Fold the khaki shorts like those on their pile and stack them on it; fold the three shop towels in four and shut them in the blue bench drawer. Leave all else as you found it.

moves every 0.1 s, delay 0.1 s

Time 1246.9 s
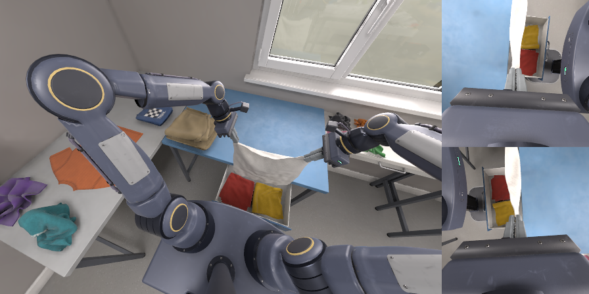C557 R583630317458590514532500595002e601547237 L518630339541590486468500405001e441543300

L500499499
hold
hold
hold
hold
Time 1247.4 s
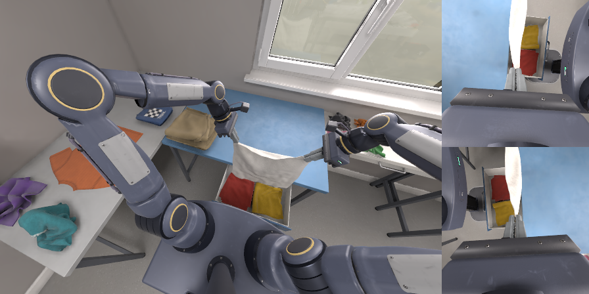C557 R583630317458590514532500595002e601547237 L518630339541590486468500405001e441543300

hold
hold
hold
hold
hold
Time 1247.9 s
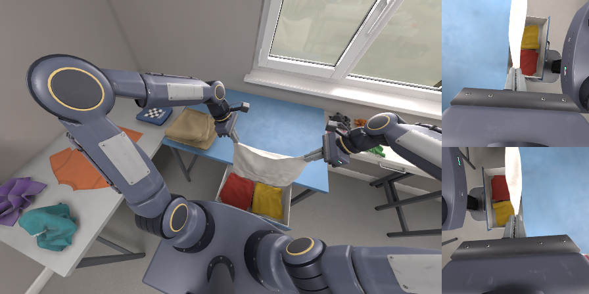C557 R583630317458590514532500595002e601547237 L518630339541590486468500405001e441543300

hold
hold
hold
hold
hold
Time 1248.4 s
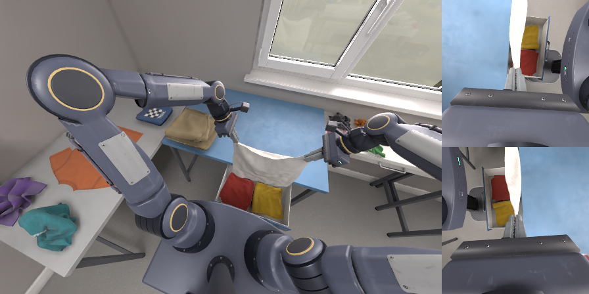C557 R583630317458590514532500595002e601547237 L518630339541590486468500405001e441543300

hold
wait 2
R500505498 L498505499
R502510498 L497510500
R502511499 L497511501
R502510501 L498510502
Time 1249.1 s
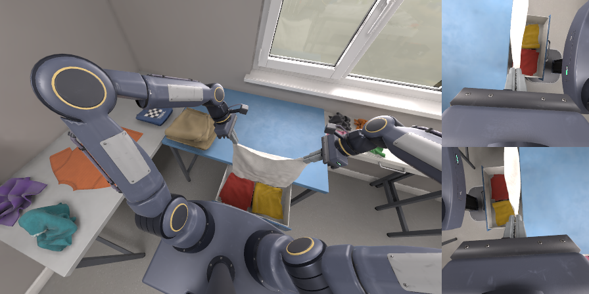C557 R584634317458590514532500595002e603548238 L518634339542590486468500405001e442543302

R502509504 L500509504
R503507507501501499500 L502508508501499500500
R504506512502501499500 L504506513502499499500
R505505517503501499500 L505506517503499499500
R506505521503502499500 L506505521503498499500
